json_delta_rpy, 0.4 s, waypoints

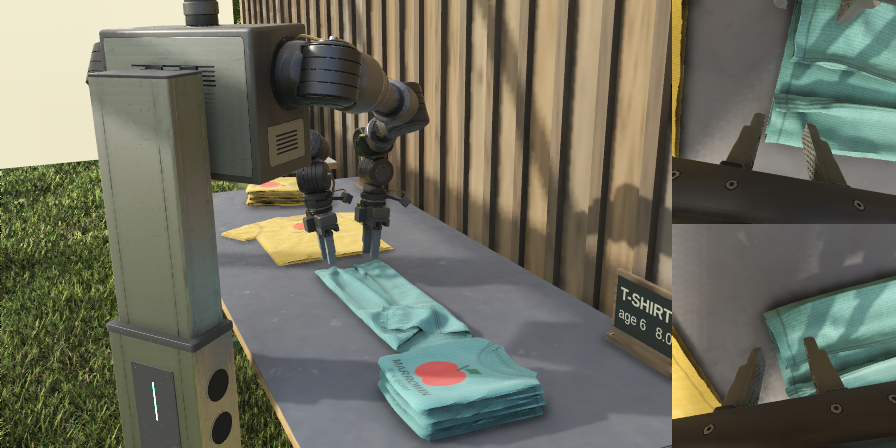R 544 -85 49, -15 1 -99, -63 -77 9, 42. L 455 -12 51, 4 -14 -99, -64 -77 8, 41. Base. Camera -1053 -917 673, 83 48 -29, 50 -87 -3

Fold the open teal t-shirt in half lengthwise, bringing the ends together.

{"right": {"position": {"x": -0.7, "y": -4.6, "z": -32.3}}, "left": {"position": {"x": -6.6, "y": -0.1, "z": -32.7}}}
